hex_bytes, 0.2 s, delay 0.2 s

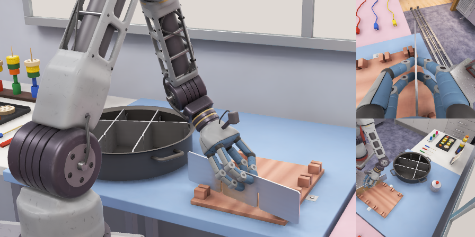R 131 579 1192, 51 69 -51, -71 0 -71, 0, tips 19 -6 146, 18 7 147, -18 7 146, -18 -6 146. Base. Camera 656, -1 34 94, 100 3 0

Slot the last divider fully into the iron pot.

8647F760A8637ED7C2FFF8008008008008008008008008008007F480C800800800
